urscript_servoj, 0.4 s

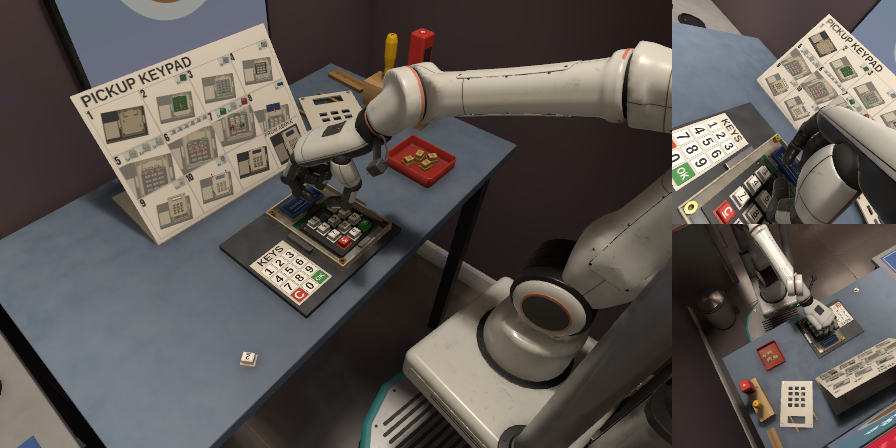R joints -14 -22 135 12 36 -42, 461 163 933, 4 1 -100, 85 52 4, 10, tips 24 44 154, 25 89 157, 9 62 105, -14 57 94, -30 55 85. Torso joints 380. Base. Camera -52 531 1542, 54 -43 -73, -61 -79 1
servoj([-0.2412, -0.3829, 2.3543, 0.2109, 0.6231, -0.7306])
rq_move(237)
set_thumb([0.024, 0.044, 0.154])
set_index([0.025, 0.089, 0.157])
set_middle([0.009, 0.062, 0.105])
set_ring([-0.014, 0.057, 0.094])
set_little([-0.030, 0.055, 0.085])
set_torso([0.380])
set_base([0.000, 0.000, 0.0000])

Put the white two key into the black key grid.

servoj([-0.5673, -0.3637, 2.3475, -0.0164, 0.5229, -0.2891])
set_middle([0.009, 0.062, 0.106])
set_base([0.000, 0.000, -0.0001])
